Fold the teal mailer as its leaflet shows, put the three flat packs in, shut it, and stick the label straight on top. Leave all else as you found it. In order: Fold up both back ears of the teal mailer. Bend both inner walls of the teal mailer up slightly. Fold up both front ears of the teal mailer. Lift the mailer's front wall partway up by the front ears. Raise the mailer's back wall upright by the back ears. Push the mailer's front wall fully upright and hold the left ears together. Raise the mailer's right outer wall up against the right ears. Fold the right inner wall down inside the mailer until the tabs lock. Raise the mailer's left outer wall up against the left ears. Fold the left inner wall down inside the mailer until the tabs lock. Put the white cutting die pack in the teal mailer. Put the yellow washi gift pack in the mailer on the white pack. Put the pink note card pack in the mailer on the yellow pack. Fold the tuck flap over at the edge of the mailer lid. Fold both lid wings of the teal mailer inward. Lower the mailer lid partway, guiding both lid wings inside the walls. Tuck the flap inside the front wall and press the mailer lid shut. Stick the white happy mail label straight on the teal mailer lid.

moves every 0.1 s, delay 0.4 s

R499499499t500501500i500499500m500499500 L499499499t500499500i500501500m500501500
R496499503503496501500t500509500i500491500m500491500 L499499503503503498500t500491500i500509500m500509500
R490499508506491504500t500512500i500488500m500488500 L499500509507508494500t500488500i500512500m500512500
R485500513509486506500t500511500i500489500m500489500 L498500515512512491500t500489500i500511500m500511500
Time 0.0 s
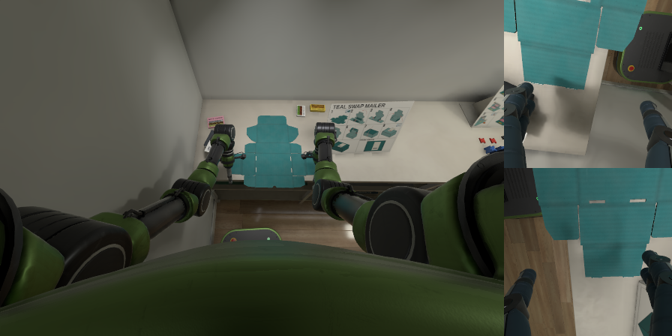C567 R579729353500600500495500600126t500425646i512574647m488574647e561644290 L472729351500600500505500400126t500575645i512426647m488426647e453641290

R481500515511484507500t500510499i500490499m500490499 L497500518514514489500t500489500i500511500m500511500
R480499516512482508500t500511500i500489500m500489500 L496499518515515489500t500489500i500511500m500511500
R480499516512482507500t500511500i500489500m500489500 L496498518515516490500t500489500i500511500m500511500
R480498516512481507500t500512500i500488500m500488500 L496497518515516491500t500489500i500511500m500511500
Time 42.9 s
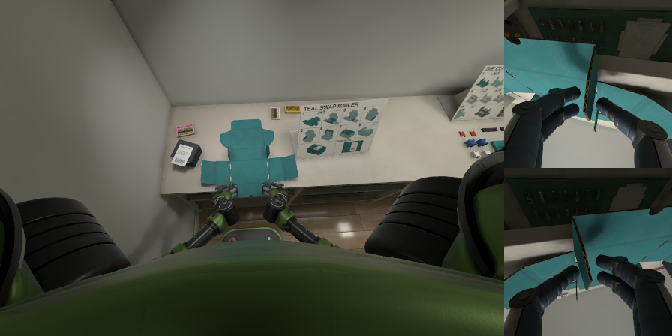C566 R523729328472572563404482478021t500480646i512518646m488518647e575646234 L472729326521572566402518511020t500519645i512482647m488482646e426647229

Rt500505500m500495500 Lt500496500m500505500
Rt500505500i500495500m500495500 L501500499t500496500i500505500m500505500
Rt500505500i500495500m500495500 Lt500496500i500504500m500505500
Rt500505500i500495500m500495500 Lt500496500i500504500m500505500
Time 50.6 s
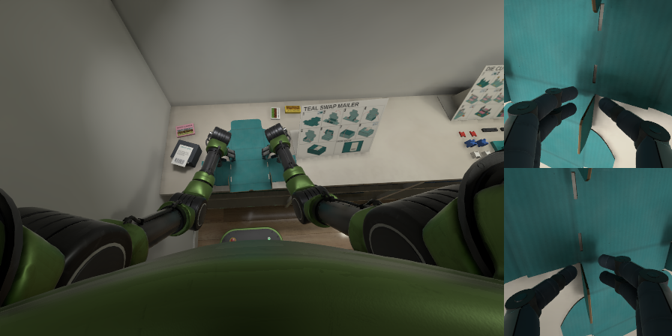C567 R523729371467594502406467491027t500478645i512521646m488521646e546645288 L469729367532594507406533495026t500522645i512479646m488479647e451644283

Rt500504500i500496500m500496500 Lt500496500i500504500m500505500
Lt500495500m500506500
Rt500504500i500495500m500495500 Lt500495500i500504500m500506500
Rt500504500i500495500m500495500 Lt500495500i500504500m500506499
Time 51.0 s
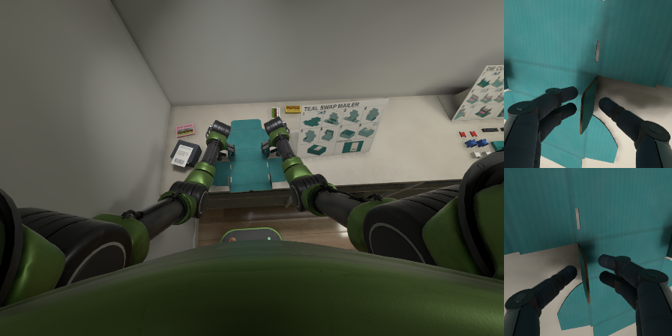C567 R523729376467594502406467491027t500478645i512521646m488521646e545642293 L468729372532594507406532495026t500522645i512479646m488479647e452642288

Rt500504500i500495500m500495500 Lt500495500i500504500m500506499
Rt500504500i500495500m500495500 Lt500495500i500504500m500506500
Rt500504500i500495500m500495500 Lt500495500i500504500m500505500
Rt500504500i500495500m500495500 Lt500495500i500504500m500505500
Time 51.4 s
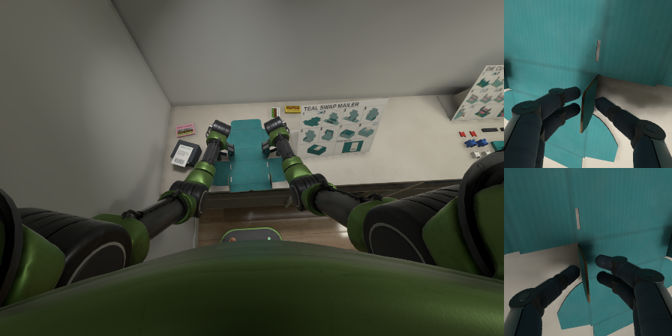C567 R523729377467594503406467491017t500482645i512516646m488516646e544642294 L468729372532594507406532495015t500517645i512483646m488485647e452642289

Rt500504500i500495500m500495500 Lt500495500i500505500m500505500
Rt500505500i500495500m500495500 Lt500495500i500505500m500505500
Rt500505500i500495500m500495500 Lt500500499i500505500m500500499
Rt500501500i500499500m500499500 Lt500501499i500505500m500500499
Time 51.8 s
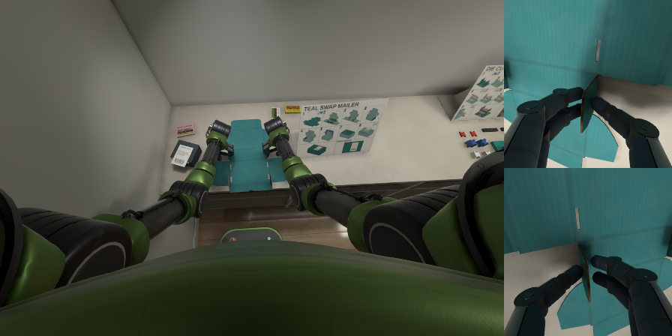C567 R523729377467594503406467491007t500487645i512511647m488511647e545642294 L468729372532594507406532495004t500511646i512488646m488491647e452642289

Rt500509495i500493496m500493496 L500500499t500489495i500506497m500509496
Rt500518489i500485492m500486492 Lt500479490i500512494m500517493
R500500499501500500500t500524485i500481489m500481489 L500500499502500500500t500472484i500517490m500521489
R500500496508500500500 L500500496508500500500t500475485i500518490m500521489
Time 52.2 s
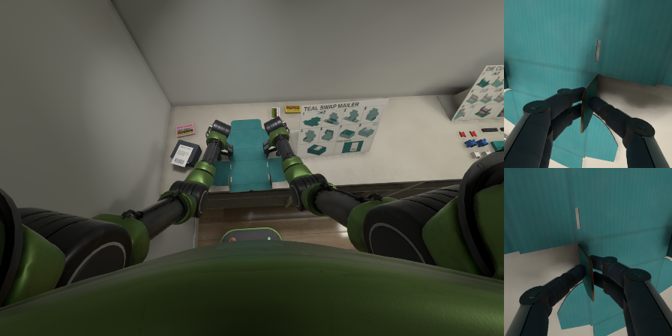C567 R523729377467594503406467491001t500490646i512507647m488507647e545642294 L468729372532594507406532495001t500510646i512492647m488492647e452642289

R500501492515500501500t500522488m500482491 L501501492515500501500t500476486m500522489
R501500488521500502500t500521488 L501500488521500502500
R501499486524500502500 L501499486524499502500
R501499485525500502500 L501500485525499502500
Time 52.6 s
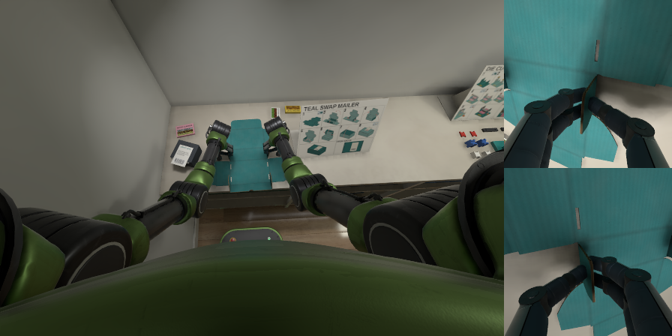C567 R523729376467594504406467491000t500492644i512506646m488506646e545643292 L468729372532594509406532496000t500507644i512493646m488493647e452643287

R501500486526500502500 L501500486525500502500
R501501487526500502500 L501501487526500502500
R501501487526500502500 L501502487526500502500
R501502486525500502500 L501502486526500502500
